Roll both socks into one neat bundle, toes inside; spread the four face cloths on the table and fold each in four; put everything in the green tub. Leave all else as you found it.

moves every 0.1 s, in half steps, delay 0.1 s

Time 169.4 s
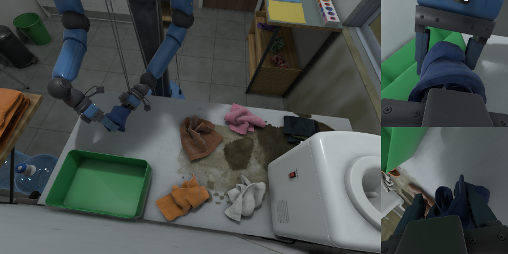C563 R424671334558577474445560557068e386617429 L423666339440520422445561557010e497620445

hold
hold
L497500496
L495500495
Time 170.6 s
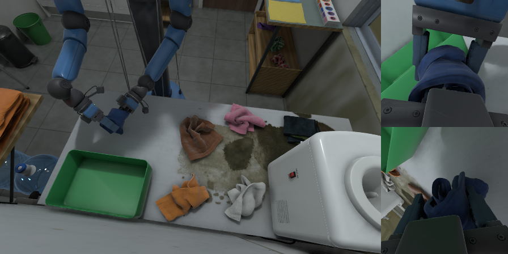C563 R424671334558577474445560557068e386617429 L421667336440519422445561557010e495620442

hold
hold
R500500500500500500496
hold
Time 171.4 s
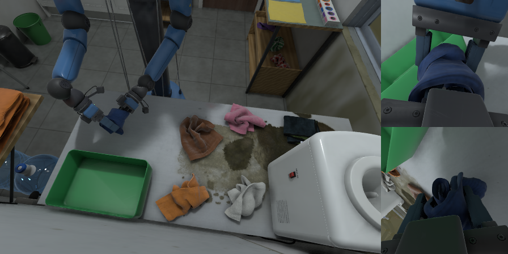C563 R424671334558577474445560557060e386617429 L421667336440519422445561557010e495620442

hold
R500498500500500500496
hold
R500500500500500500496
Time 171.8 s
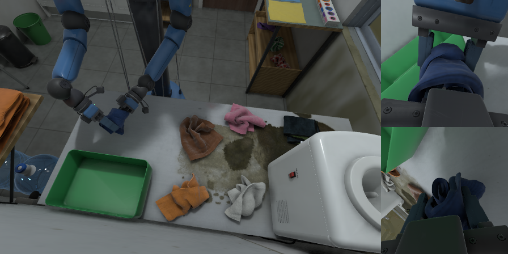C563 R424671334558577475445560557054e386617429 L421667336440519422445561557010e495620442

hold
R500500500500500500496
hold
R500498500500500500496
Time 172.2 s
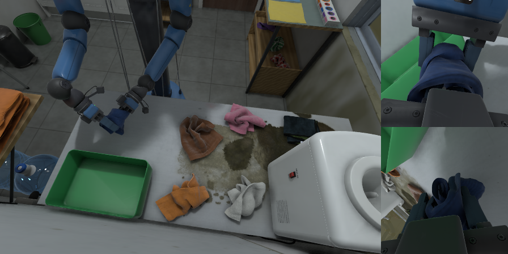C563 R424671334558578475445560558051e386617429 L421667336441519422445561557010e495620442

hold
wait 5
L500500502500500500510
L500500502500500500506
hold
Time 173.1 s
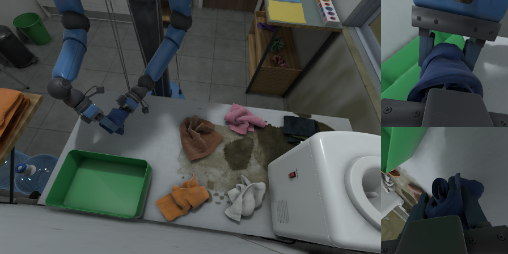C563 R424671334558578475445560558051e386617429 L421667336441519422445561557010e495620442

hold
hold
R500500500498500498496
hold
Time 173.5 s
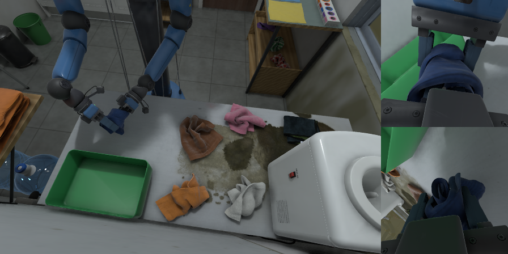C563 R424671334558577474445561557053e386617429 L421667336441519422445561557012e495620442

R498500500500500500496
hold
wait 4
L500498502
L503498505
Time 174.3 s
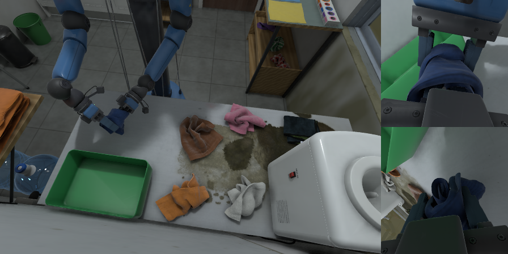C563 R424671334558577474445560558053e386617429 L421667336441519422445561557013e495620442

L506498509
R500500500 L508496511
L508496511
L509496513
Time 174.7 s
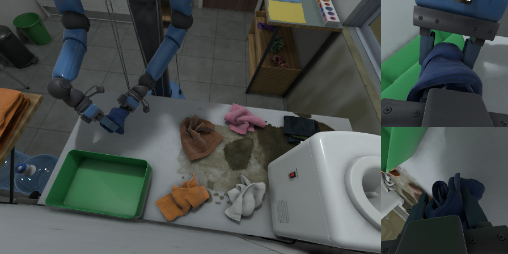C563 R424671335558577474445560558052e386617429 L422666337441520422445561557013e495620443

R498500498500500500496 L509496513
L506498511
R500500500500500500496 L506498509
L504498507
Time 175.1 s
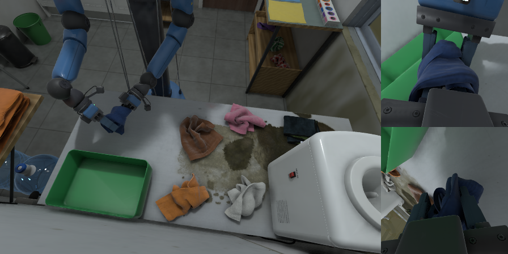C563 R423671334558577474445560558047e386617429 L423666339441519422445561557015e497620446

R502498500500500500496 L503498504
hold
R500498500500500500496
hold
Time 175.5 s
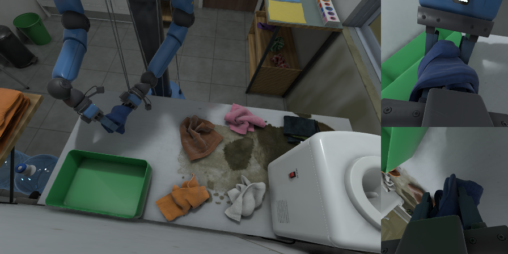C563 R424671334558577475445560558040e386617429 L424666340441519422445561557015e497620447

R500500500500500500496
hold
R502498500500500500496
hold
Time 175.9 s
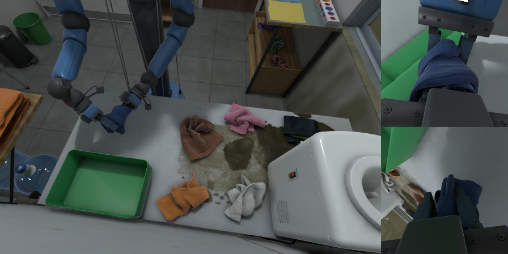C563 R423672334558578475445560558035e386617429 L424666340441519422445561557015e497620447

R502498500500500498496
hold
R500498500500500500496
hold
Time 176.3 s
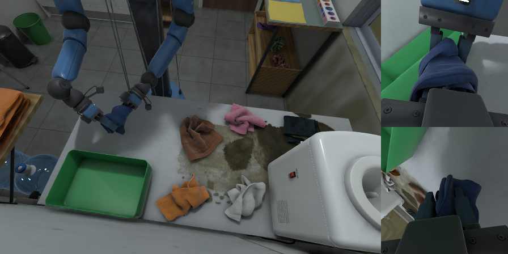C563 R423672334558577475445560558031e386617429 L424666340441519422445561557014e497620447

R502498500500500500496
hold
R502498500500500500496
hold
R502498502500500500496
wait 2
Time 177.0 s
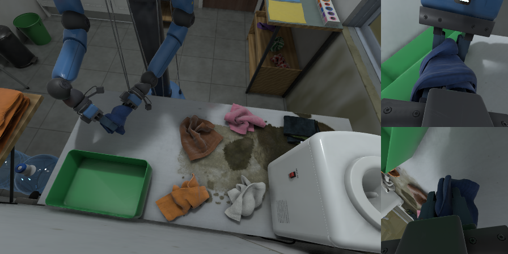C563 R423672335558578475444560557026e386617429 L424666340441519422445561557014e498620447

R502498500
R502498500500500498496
hold
hold
hold
R502498502500500500496
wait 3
